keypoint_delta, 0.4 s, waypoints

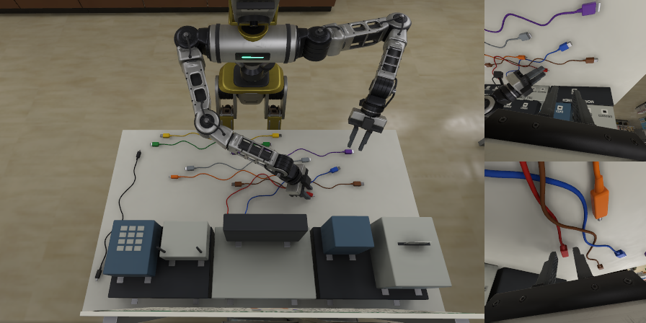R 243 1042 378, 55 82 -17, 30 0 96, 30. L 392 886 496, -21 80 -55, 93 0 -36, 28. Base. Camera 1864, -1 90 44, 100 1 0

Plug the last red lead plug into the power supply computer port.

R500504499500501501500501501 L500500500 B500500500
